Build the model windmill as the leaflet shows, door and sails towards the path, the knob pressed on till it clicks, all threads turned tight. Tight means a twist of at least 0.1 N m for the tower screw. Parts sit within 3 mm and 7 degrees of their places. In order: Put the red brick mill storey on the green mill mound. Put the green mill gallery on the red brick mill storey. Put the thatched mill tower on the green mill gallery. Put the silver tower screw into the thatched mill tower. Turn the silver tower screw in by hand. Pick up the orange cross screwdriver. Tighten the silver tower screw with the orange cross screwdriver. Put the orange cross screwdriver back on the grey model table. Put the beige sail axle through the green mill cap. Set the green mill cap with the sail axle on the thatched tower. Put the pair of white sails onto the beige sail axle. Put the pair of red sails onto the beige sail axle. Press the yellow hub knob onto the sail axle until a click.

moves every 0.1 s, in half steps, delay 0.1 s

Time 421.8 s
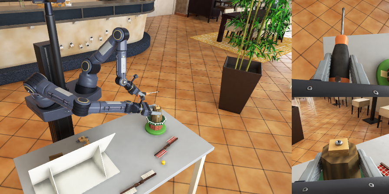C531 R535713558593526526527500404062e417674503 L506710605568565535545500411033e463596605

L506492497500494503500
L507490496499492504500
L510488496496490504500
L511488494496488504500
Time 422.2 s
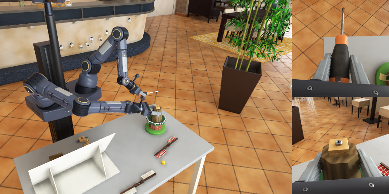C531 R535713558593526526527500404062e417674503 L508709605564567538550500414033e462595605

L513486493496486504500
L513484493497484506500
L514484494496482507500
L517482491494480506500
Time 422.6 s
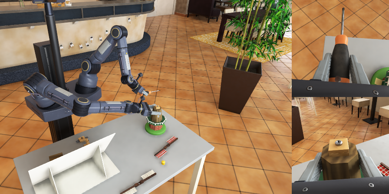C531 R535713558593526526527500404062e417674503 L512706603557571543560501420033e460593606

L518478490493476507500
L517476488492474509500
L517476488489470509500
L520472486487466510500
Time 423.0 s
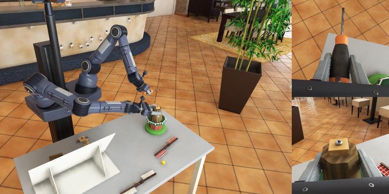C531 R535713558593526526527500404062e417674503 L516702601543576548574500432033e460593607

L521468481483458512500
L521464479479450510500
L518462476476444510500
L517460472472438509500e523522511
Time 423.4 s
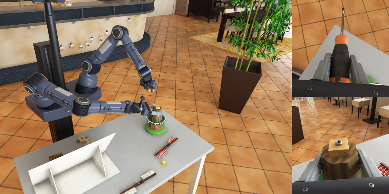C531 R535713558593526526527500404062e417674503 L521695597520586547592500461033e462594609

L517456466468428505500e526524517
L519448460460410500500e523520522
L519446457456402493500e514512528
L518448459460404486500e502502533
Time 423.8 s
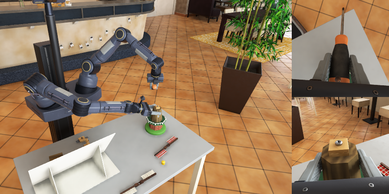C531 R535713558593526526527500404062e417674503 L525686589495596527598500519033e466598612

L515450462466410481500e489492531
L514454466473422479500e481484526
L512460470479430479500e478482520
L511460472481434476500e476480516
